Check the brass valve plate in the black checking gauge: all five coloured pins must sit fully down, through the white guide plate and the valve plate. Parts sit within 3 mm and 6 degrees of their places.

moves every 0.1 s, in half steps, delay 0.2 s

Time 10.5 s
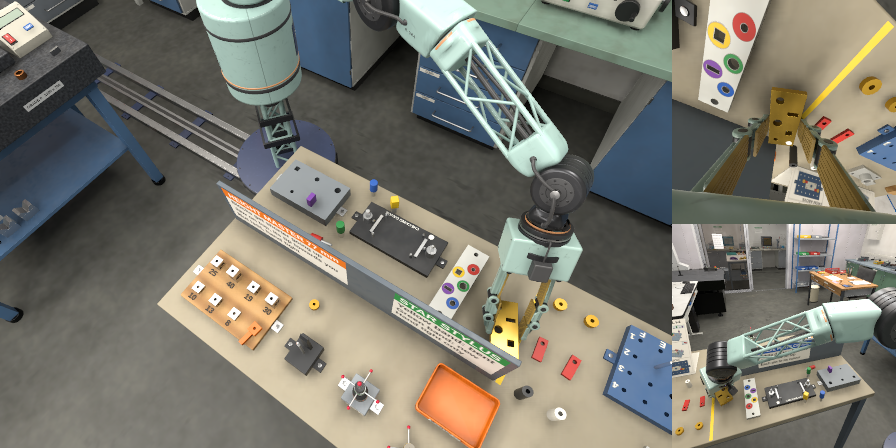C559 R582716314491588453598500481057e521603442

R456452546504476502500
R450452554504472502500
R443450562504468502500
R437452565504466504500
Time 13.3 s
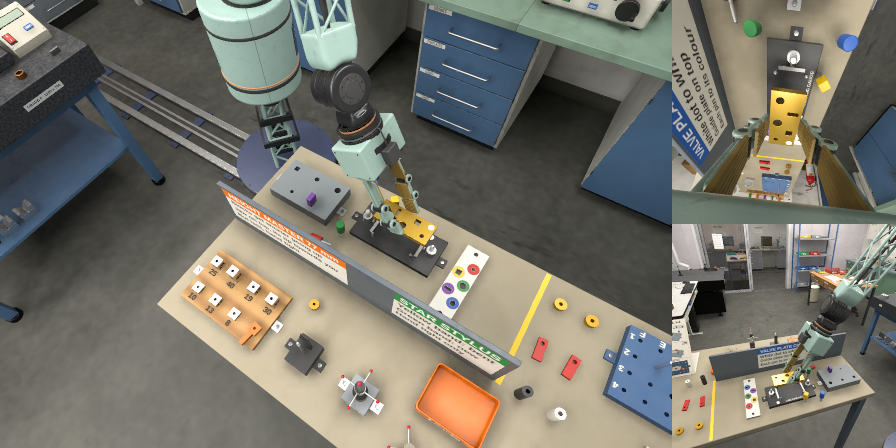C559 R528700372538588472558501582057e471526454

R498532502
R498518500
hold
hold
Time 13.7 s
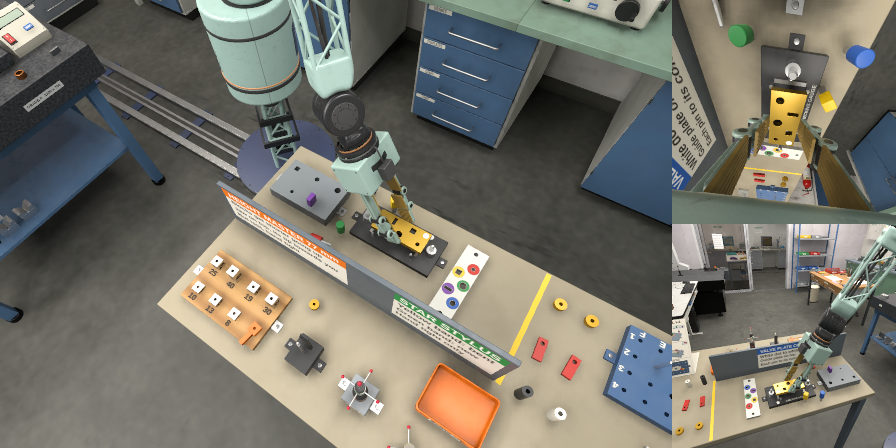C559 R527712373539588474556500583057e472533448

R500494502
hold
R498494504
R494494506
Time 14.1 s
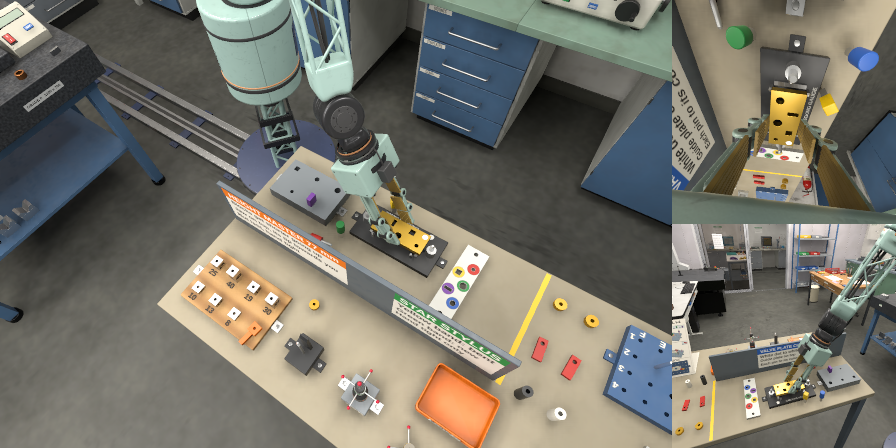C559 R527713373539588474556500583057e473534447

R494496506
R496502504
R498508502
R498510502
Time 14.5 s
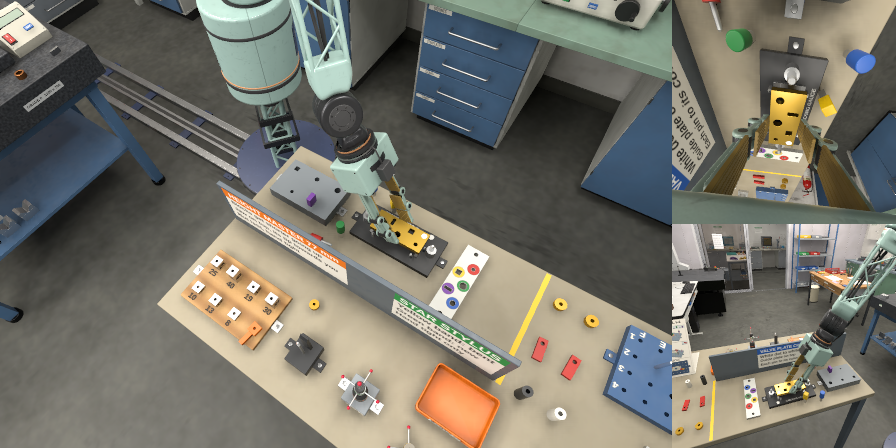C559 R526713374539588474556500583057e472534447

R498508500
R500506500
R500504500
hold
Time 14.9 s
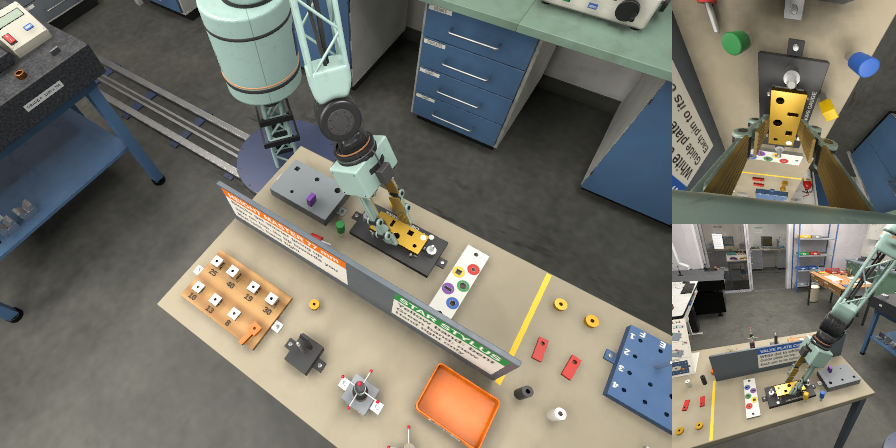C559 R526715374539588474556500583057e473536446

hold
hold
R500500500500500500510
R500500500500500500507
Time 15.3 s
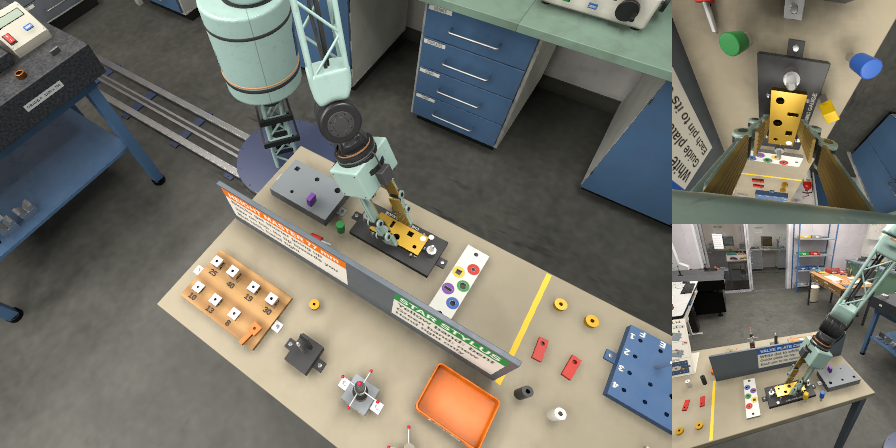C559 R526716374539588474556500583057e473536446

hold
hold
R500500502
R500488502
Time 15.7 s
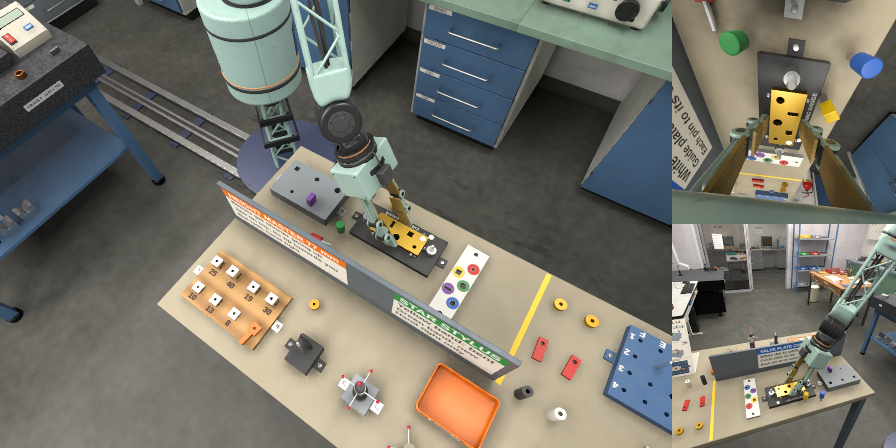C559 R526716374538588474556500583064e473536446

R500472500
R504460496500496502500
R508460492500488504500
R512462489500484506500
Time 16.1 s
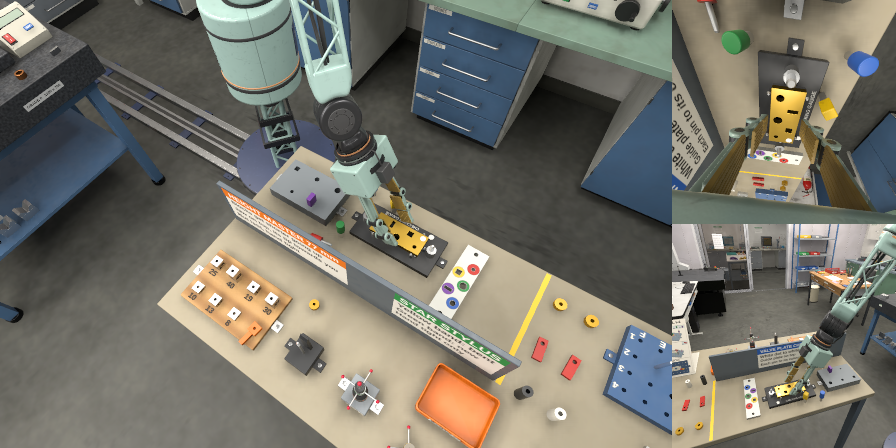C559 R526714374539588474556500583064e472534447

R517466483500480506500
R521476481498476508500
R521486479498472510516
R525490475497468512500
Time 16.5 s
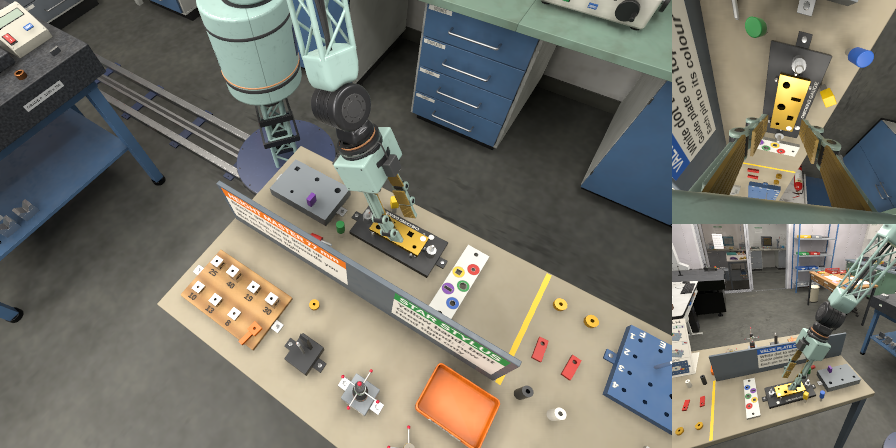C559 R529705371538590478546503589064e472531450

R527492471497466512500
R529498469497464512500
R527502471497464512500
R527502469497464512500
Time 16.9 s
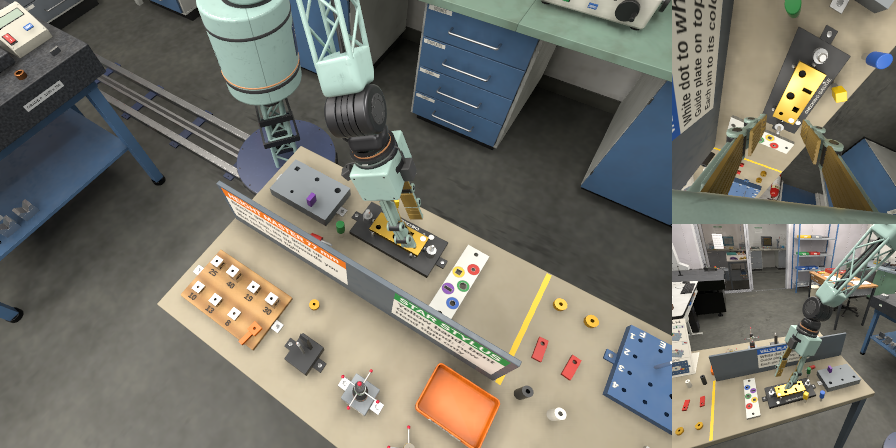C559 R534703366534593485523507597081e475535448

R529502469495464512500
R529504469495464512500
R529504471495466512500
R529504471495466512500
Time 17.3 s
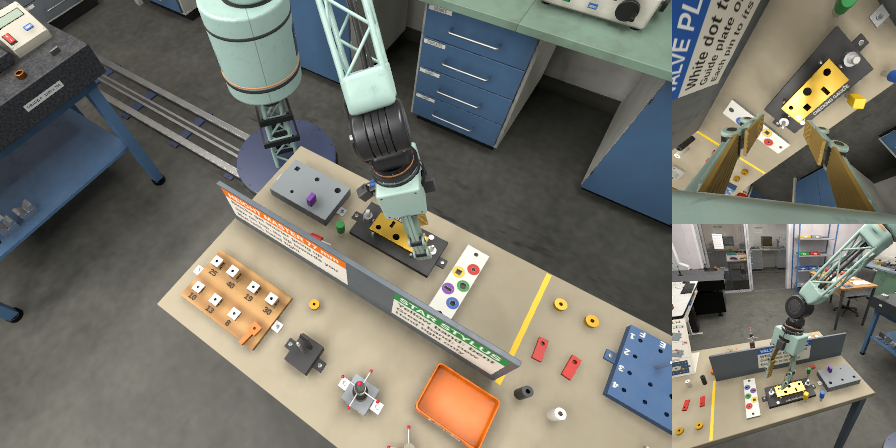C559 R539703360529595492500509600080e479541445

R529504469495464512500
R529502471495464512500
R529504471495466512500
R529504471495466512500
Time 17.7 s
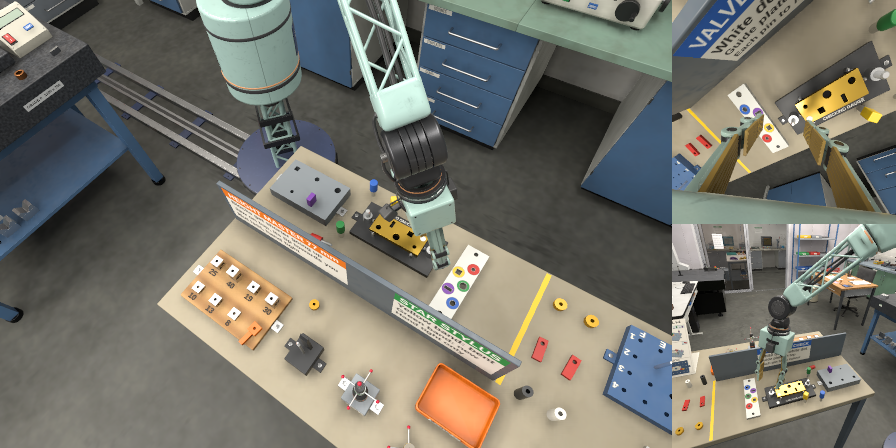C559 R545704354522598497473509596080e485551441

R529506469495464512500
R529510469495464512500
R529512471495464512500
R529518469495466512500
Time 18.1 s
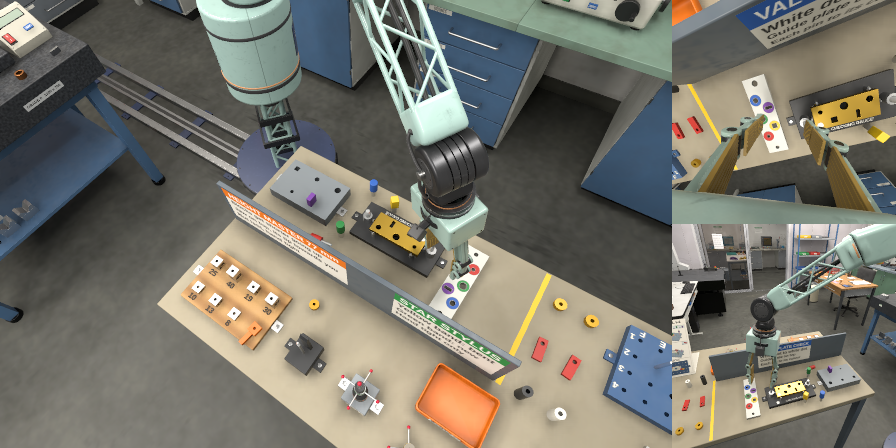C559 R551705348513599500448507585080e492562438

R529526469495466512500
R527542471496468510500
R523554477498474508500
R513552487498484504500
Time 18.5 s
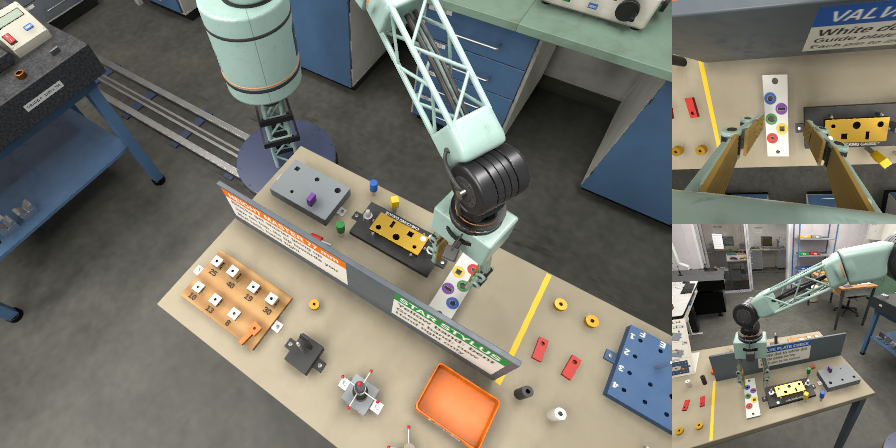C559 R557708342504600501428502569080e499577435

R504542494
R500520500
hold
hold
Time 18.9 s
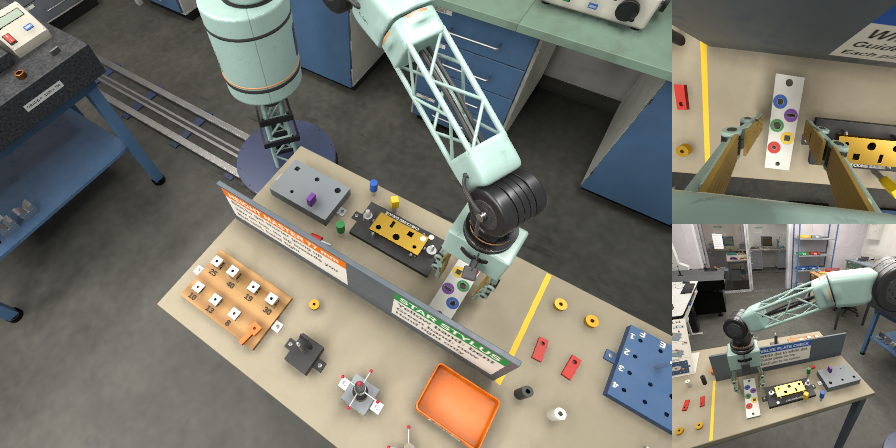C559 R560718339500600501419499559080e503592433

R500498498498500500500
hold
hold
R500512500
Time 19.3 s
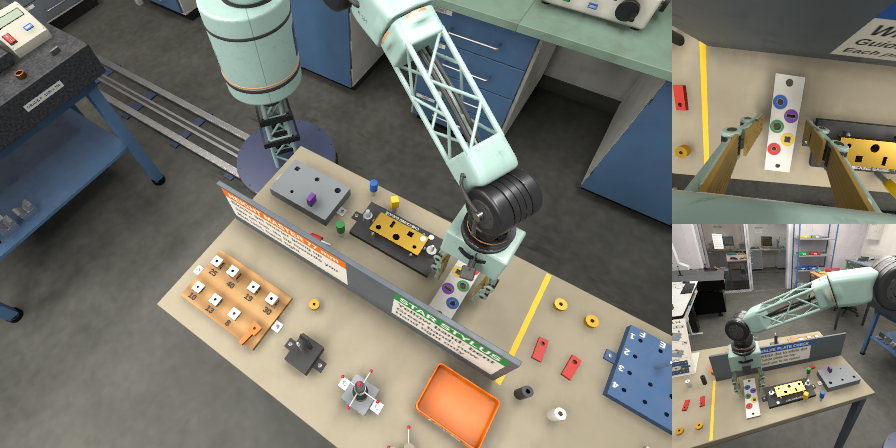C559 R560718339500600500419500559080e503591433

R502522500
R502528500
R500520500500500500466
R500512500
